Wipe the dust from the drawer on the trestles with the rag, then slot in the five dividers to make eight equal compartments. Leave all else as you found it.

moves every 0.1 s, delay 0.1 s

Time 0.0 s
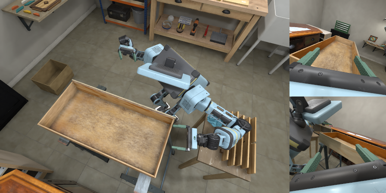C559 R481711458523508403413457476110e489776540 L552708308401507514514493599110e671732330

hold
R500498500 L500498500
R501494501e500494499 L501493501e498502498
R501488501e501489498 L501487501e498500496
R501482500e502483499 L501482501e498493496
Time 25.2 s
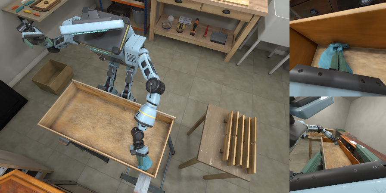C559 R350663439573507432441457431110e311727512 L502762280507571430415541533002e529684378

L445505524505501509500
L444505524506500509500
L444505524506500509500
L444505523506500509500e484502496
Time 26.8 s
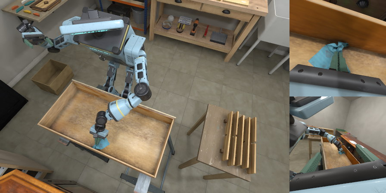C559 R350663439573507432441457431110e311727512 L432763310475580445407496537003e510694374

L510503521501500498500e511488500
L521503539502499496500e522476502
L531504544502499495500e527478504
L536504538502500494500e528479506
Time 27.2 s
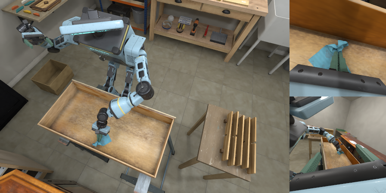C559 R350663439573507432441457432110e311727512 L438763321478581446407499537003e518687375

L543504517501500494500e529484508
L550504496500500494500e531490510
L554504485500499493500e530494511
L556503482499499492500e524491510
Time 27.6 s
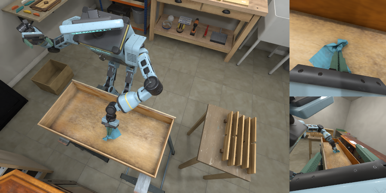C559 R350663439573507432441457431110e311727512 L456763325484582445407506537003e531682379

L555503480498500491500e519487509
L554503479498500490500e518492509
L555503479498499490500
L555503479498499490500
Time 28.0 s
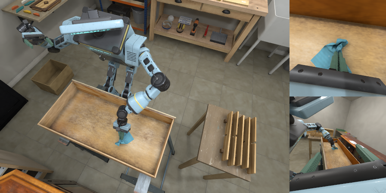C559 R350663439573507432441457432110e311727512 L479763316494582442409519537003e539678383

L554503480498499490500
L555503479498499490500
L555503479498500490500
L555503479498500490500
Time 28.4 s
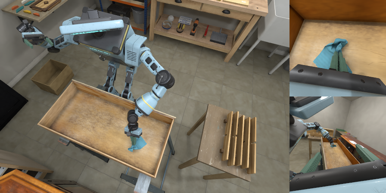C559 R350663439573507432441457432110e311727512 L501762307505579439412532535003e545677387

L555503480498499490500
L555503480498499491500e508507505
L555503481498499491500
L552503487499498490500
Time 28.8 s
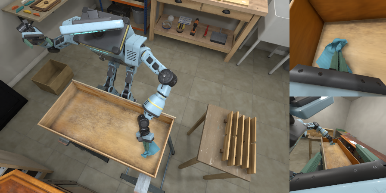C559 R350663439573507432441457431110e311727512 L524762298515576436417545533002e549679389

L541504512505496491500
L530504539511493493500
L522500550513491494500
L516493546512492495500
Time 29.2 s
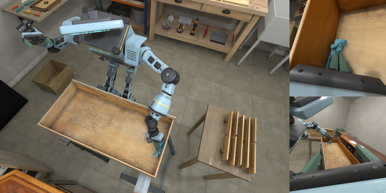C559 R350663439573507432441457431110e311727512 L540762307528578444420551532002e556677395

L504474529507495498500
L493458513502498501500e515493517
L489454506499497506500e516497519
L491460504496495511500
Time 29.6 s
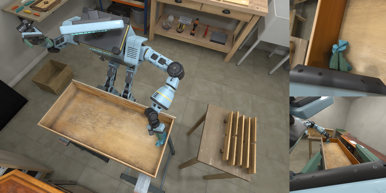C559 R350663439573507432441457431110e311727512 L540749317532582452419550530003e563675403

L493468503495494514500
L494474502494494515500
L494477501494494516500
L494478501494494516500
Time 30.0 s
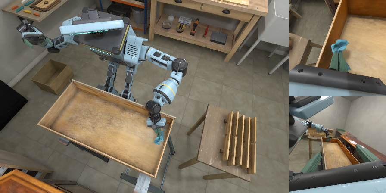C559 R350663439573507432441457431110e311727512 L537736318519583448407533519003e569677411

L495477501493494516500
L495477501493494515500
L495477502494494515500
L495479501494494515500
